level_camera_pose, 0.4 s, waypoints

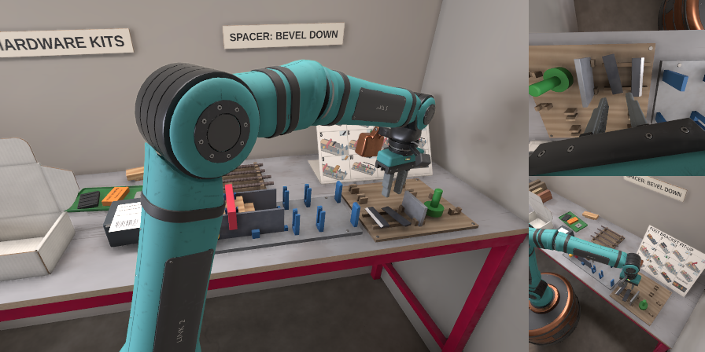R 342 429 674, 0 100 0, -93 0 -37, 31. Camera 510, -1 49 87, 100 2 0
R585607419500600500407500463031

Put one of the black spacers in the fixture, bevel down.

R586621419
